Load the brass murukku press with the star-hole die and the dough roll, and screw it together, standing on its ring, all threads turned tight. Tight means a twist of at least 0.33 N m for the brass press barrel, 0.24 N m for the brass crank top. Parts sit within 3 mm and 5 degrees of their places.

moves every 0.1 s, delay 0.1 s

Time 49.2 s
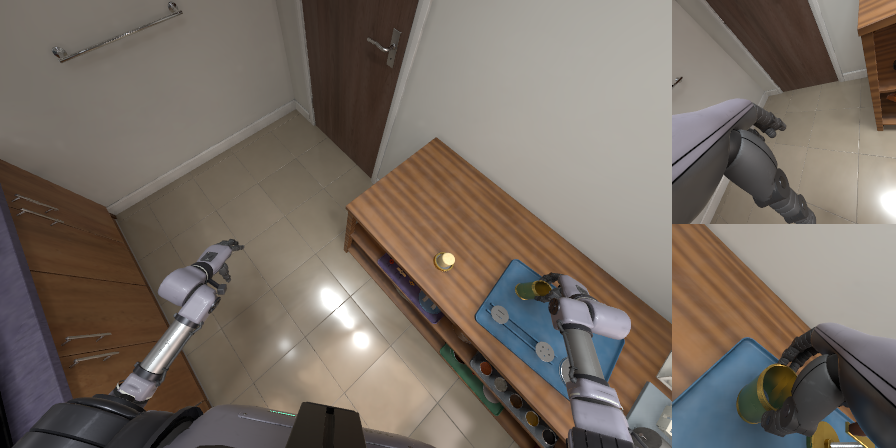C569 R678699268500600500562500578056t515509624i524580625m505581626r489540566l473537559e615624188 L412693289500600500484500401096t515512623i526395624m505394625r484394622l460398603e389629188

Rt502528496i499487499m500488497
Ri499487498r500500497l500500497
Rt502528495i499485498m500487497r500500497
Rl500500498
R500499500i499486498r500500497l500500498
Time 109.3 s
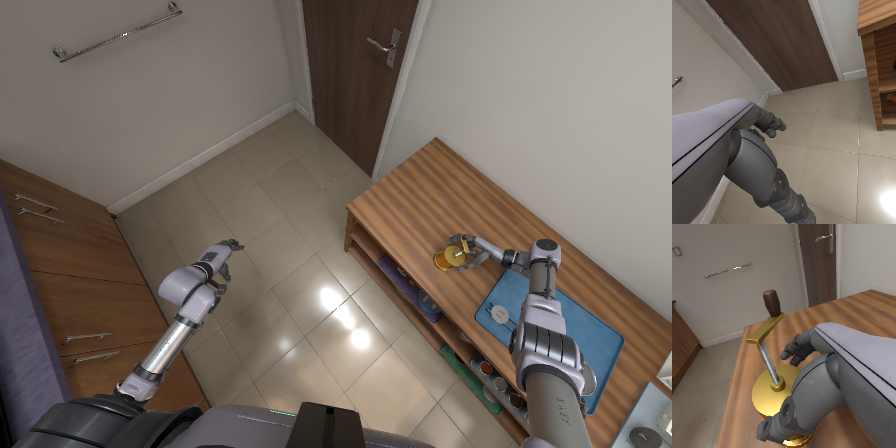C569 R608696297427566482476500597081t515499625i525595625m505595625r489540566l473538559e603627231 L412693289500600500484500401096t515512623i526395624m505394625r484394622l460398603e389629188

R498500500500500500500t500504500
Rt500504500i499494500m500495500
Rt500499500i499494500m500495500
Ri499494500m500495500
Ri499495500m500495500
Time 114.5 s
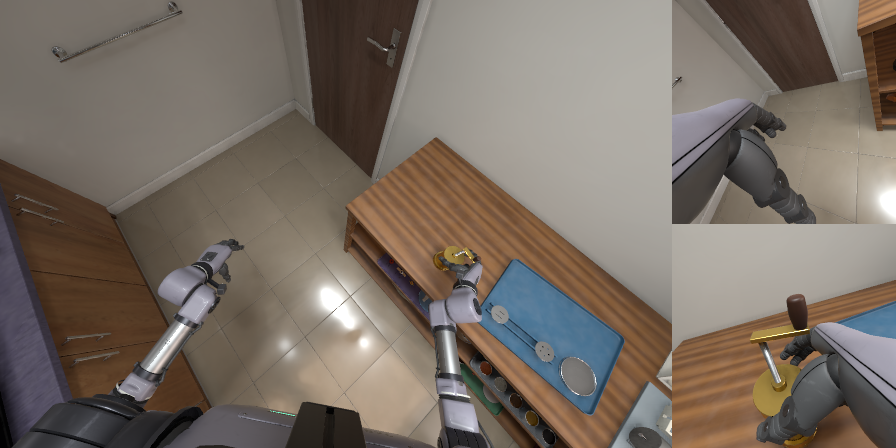C569 R607697296474567570594500534082t515498624i525595626m505595625r489540566l473538559e572648178 L412693289500600500484500401096t515512623i526395624m505394625r484394622l460398603e389629188

R503500502500478500500l500500501
R503500502500478500500
R503500502500478500500
R502500502499477500500
R502500502499477500500
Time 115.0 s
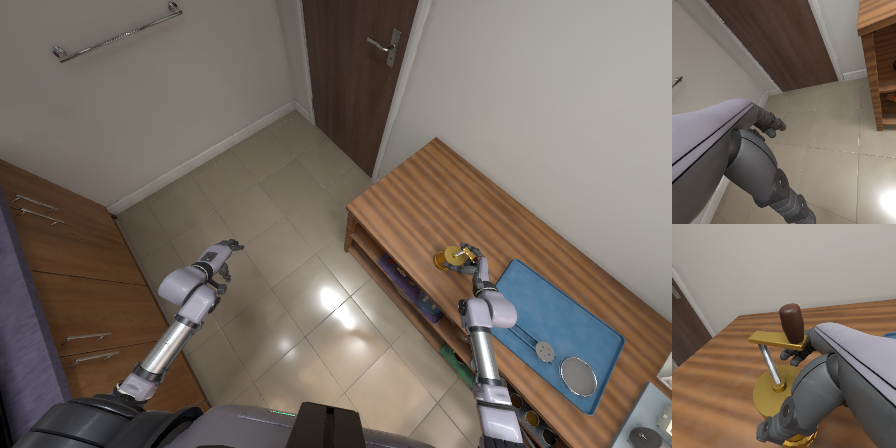C569 R608697296446566552569500573082t515498624i525595626m505595625r489540566l473538560e591641180 L412693289500600500484500401096t515512623i526395624m505394625r484394622l460398603e389629188

R502499503499477501500
R502498502499483501500
R501498501500492500500
hold
hold
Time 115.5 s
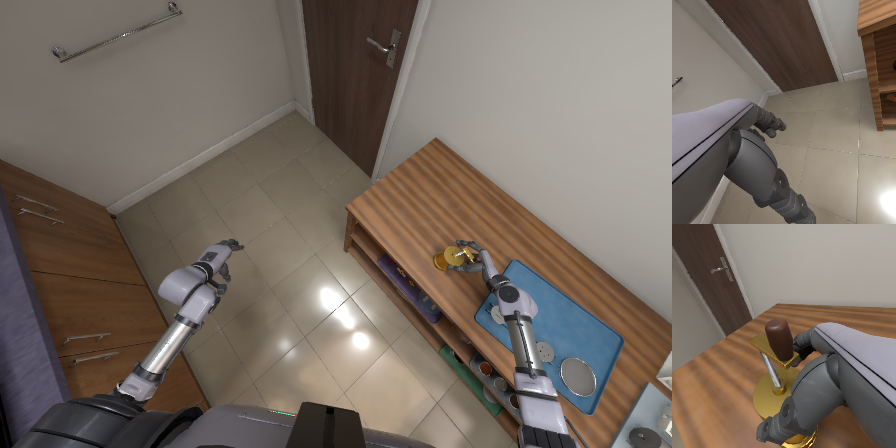C569 R608696297435566537549500587082t515498624i525595626m505595625r489540566l473538560e601636185 L412693289500600500484500401096t515512623i526395624m505394625r484394622l460398603e389629187

hold
Rt500504500i500497500m500496500
Rt500505500i500495500m500495500
Rt500505500m500495500
Rt500505500i500496500m500495500
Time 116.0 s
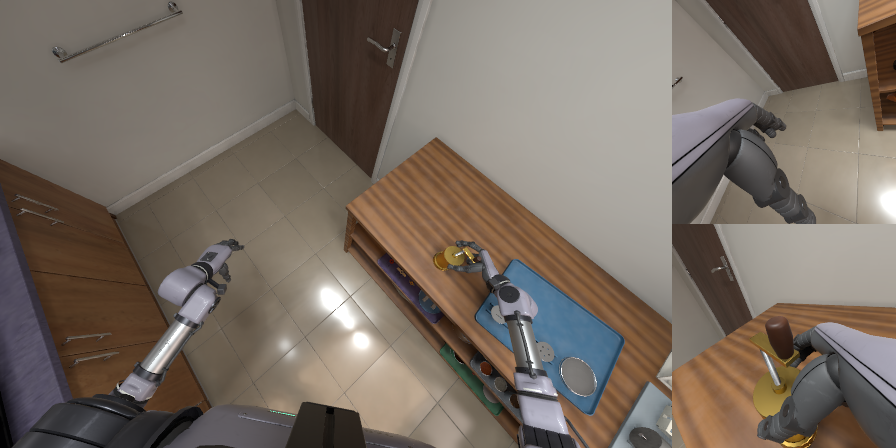C569 R608696296435566537549500587074t515502624i525591626m505591625r489540566l473538560e601636185 L412693289500600500484500401096t515512623i526395624m505394625r484394622l460398603e389629188

Rt500499500i500495500m500495500
Rt500499500m500495500
R501501500i500495500m500499500
Ri500495500m500501500
Ri500495500
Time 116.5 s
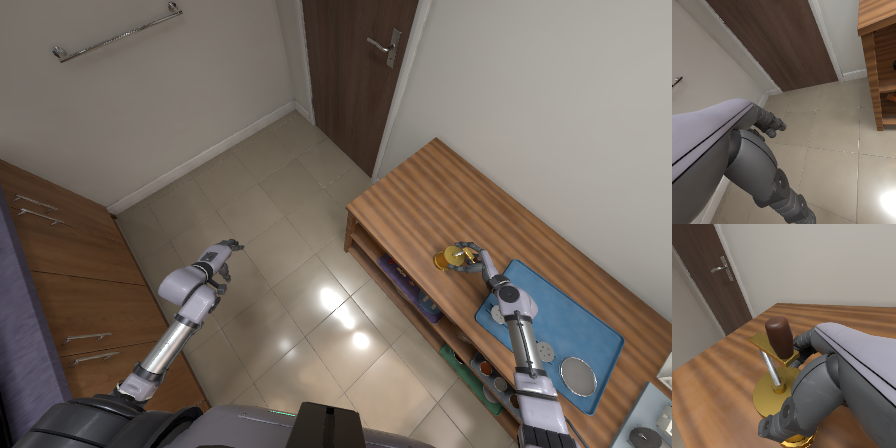C569 R608696296435566537549500587069t515501624i524585625m505587625r489540566l473538560e601636185 L412693289500600500484500401096t515512623i526395624m505394625r484394622l460398603e389629188

Rt500509501i500497500m500496500
Rt501526499i499489499m500487498r500500498l500500498
Rt502541494i499481498m500480496r500500497
Rt503544492i498478497m500479495r500500497l500500497
R500502500t504545490i499481497m500475494r500500497
R500503500499504500500r500500497l500500498
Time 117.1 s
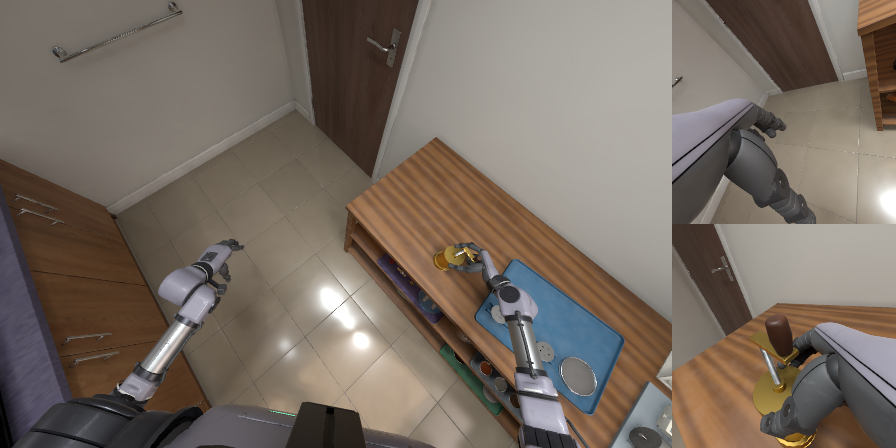C569 R608696296435566537549499587061t514506625i523579625m505586625r489540563l473538557e601636185 L412693289500600500484500401096t515512623i526395624m505394625r484394622l460398603e389629188

R499504499499509500500r500500497l500500498
R498506496499515500500r500501497l500500498
R497508495499520500500
R496510494499523501500r500501498l500501498
R496512493499522501500
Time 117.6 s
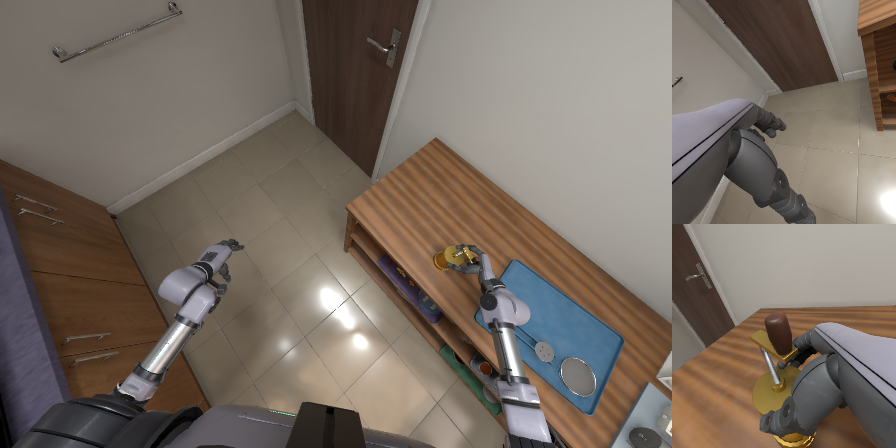C569 R608696296446566553569499572061t515506625i523579625m505585625r488541558l473538554e588642178 L412693289500600500484500401096t515512623i526395624m505394625r484394622l460398603e389629187

R496513494498522500500t503545489i499481496m500477494r500501498l500501498
R497514494497521501500
R496515494497521502500
R496515494497522502500r500501499l500501499
R495516493497523502500
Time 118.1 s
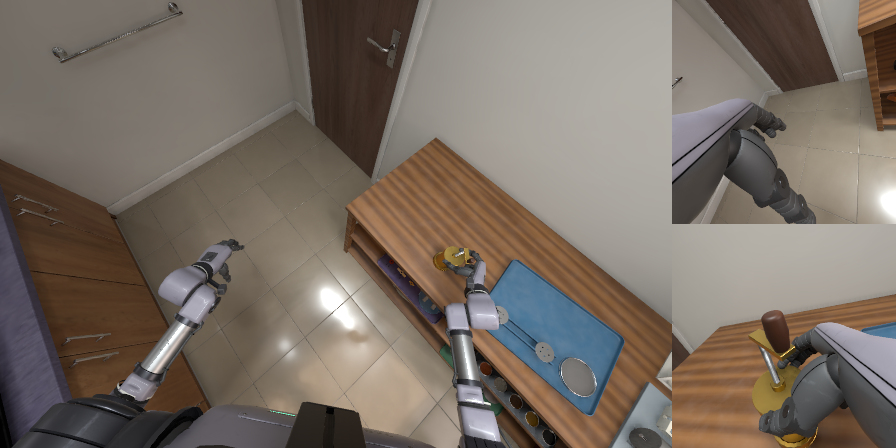C569 R607697296470565570591498541061t516506624i523579625m505585625r488542556l473539552e572648177 L413693289500600500484500401096t515512623i526395624m505394625r484394622l460398603e389629187

R495516494497523502500
R495516494497526503500
R494516494497530503500
R494516495497529503500
R495515494497525504500
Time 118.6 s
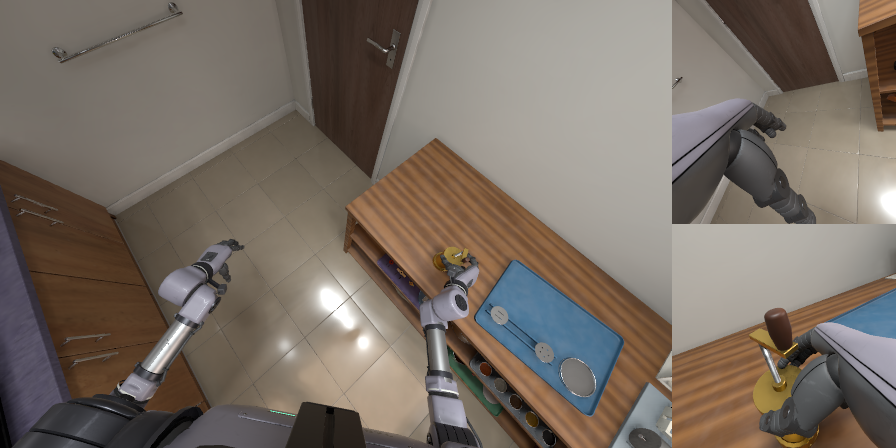C569 R607697296505564577600497495061t515507624i523579625m505586625r488543555l472540551e556652185 L412693290500600500484500401096t515512623i526395624m505394625r484394622l460398603e389629187

R495515494498523504500
R494515494498521504500
R494515494498518504500
R494515493498513504500
R494515493498509504500
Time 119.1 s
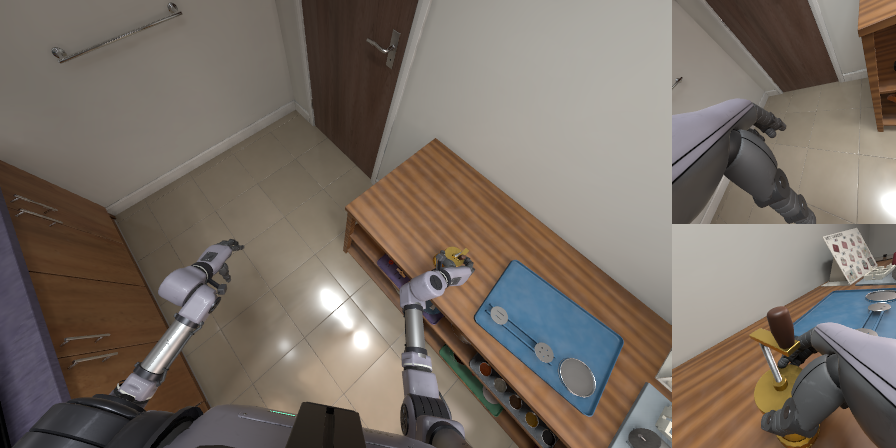C569 R607697296531564571592498461061t514508624i523580625m505587625r488543555l472540551e548653195 L413693290500600500484500401096t515512623i526395624m505394625r484394622l460398603e389629187

R494515493498508504500
R494515493498509504500
R494515493498509504500
R494515493499509504500
R494515494499509504500
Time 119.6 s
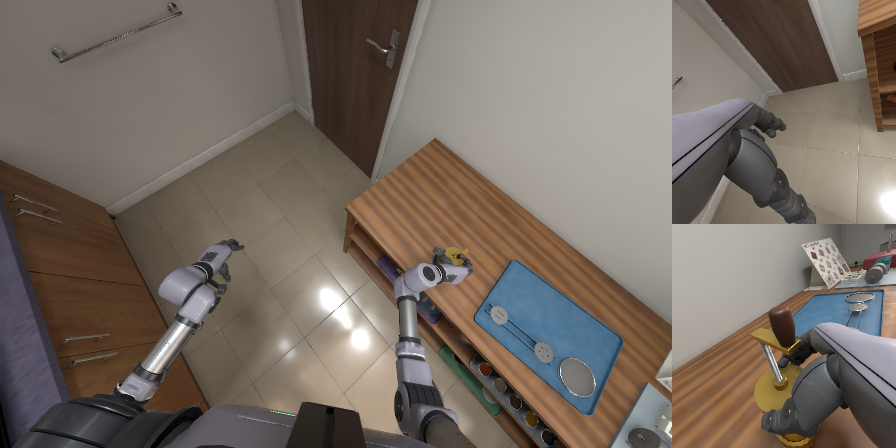C569 R607697296540564566587497450061t514508624i523580625m505587625r488543555l472540551e546653201 L413693290500600500484500401096t515512623i526395624m505394625r484394622l460398603e389629187

R494515494499508505500
R493515494499508505500
R493515494499509504500
R493515494499509504500
R493515494499509505500
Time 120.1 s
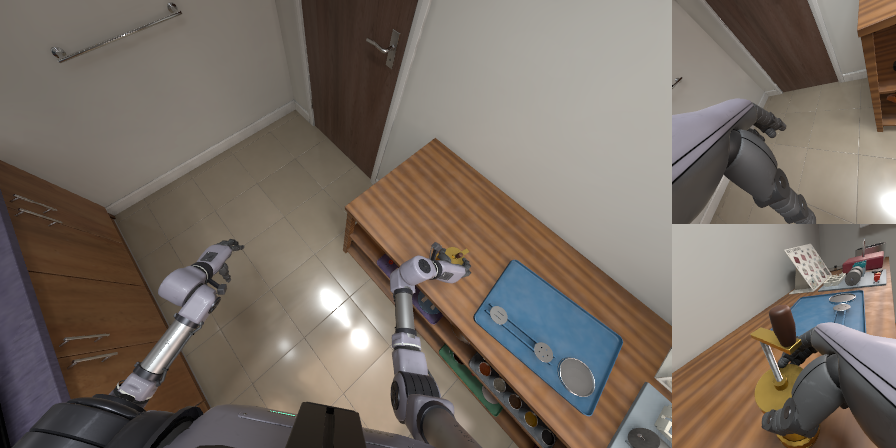C569 R607697296548564560580497439061t514508624i524580625m505588625r488543555l472540551e545652206 L413693290500600500484500401096t515512623i526395624m505394625r484394622l460398603e388629187

R493515494499508505500
R493515494500508504500
R493515494500509504500
R493515495499509505500
R493515495500508505500
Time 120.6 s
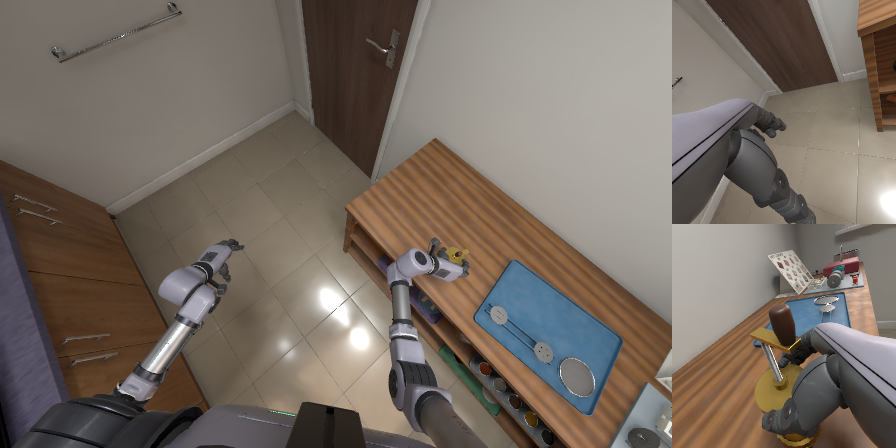C569 R607697296556564554571497430061t514508624i524580625m505588625r488543555l472540551e544651212 L413693290500600500484500401096t515512623i526395624m505394625r484394622l460398603e388629187

R493515495500506504500
hold
hold
R495509495t504538493i499481497m500476495
R496504497t501518499i499492499m500489499
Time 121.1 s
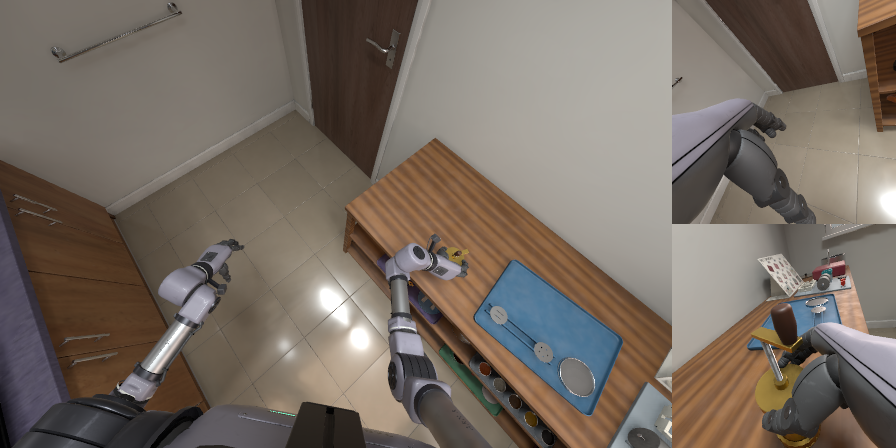C569 R607697296558564550567497426061t514508624i524580625m505588625r488543555l472540551e544651214 L413693289500600500484500401096t515512623i526395624m505394625r484394622l460398603e388629187

R497502498t499500500i500501500m500500501
R497500499t500500499m500501500
R498500499t501500500i500501500
R498500499501500502500t501500500i500501500m500500499
R498498497500495501500t500498500i500502500m500500499
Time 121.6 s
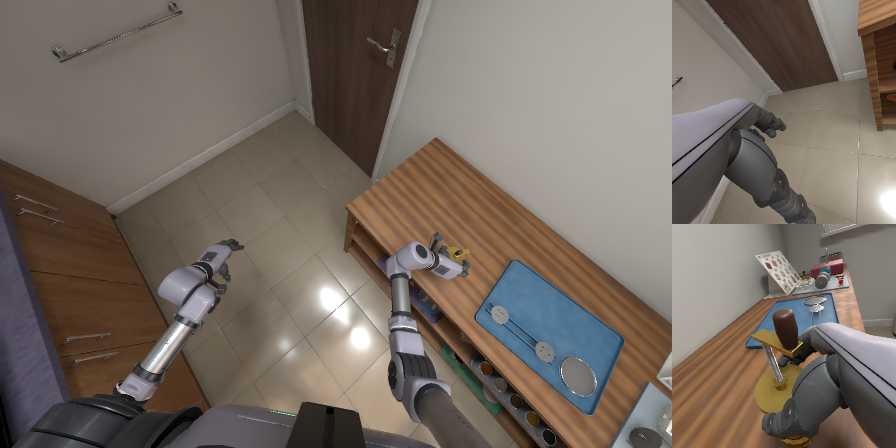C569 R606696296556566550567499426065t514506624i524582625m505591626r488543555l472540551e544651214 L412693289500600500484500401096t515512623i526395624m505394625r484394622l460398603e388629188

R498496495500488501500t500495500i501506500m500504500r500499502l500499501
R497491488501479501500t501493500i501509500m500508500r500499505l500499504
R496484480500472500500t501492500i501510500m500511500r500499505l501498505
R496477471500471500500t501492500i501510500m500510500r500499505l500499505
R497473467501475500500t500492500i501507501m500507500r500499505l500499504
